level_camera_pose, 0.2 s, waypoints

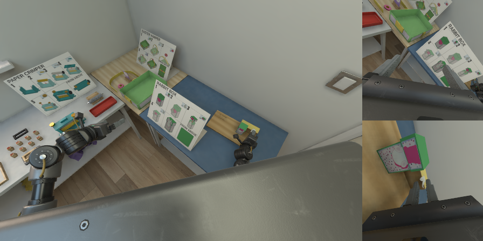R 466 807 391, 58 29 76, 18 -96 23, 18. L -348 602 356, 31 56 77, 93 -35 -12, 110. Camera 1626, 0 85 52, 100 0 0
R617702348558529576518404523018 L413650339531556577593465488110

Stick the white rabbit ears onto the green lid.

hold
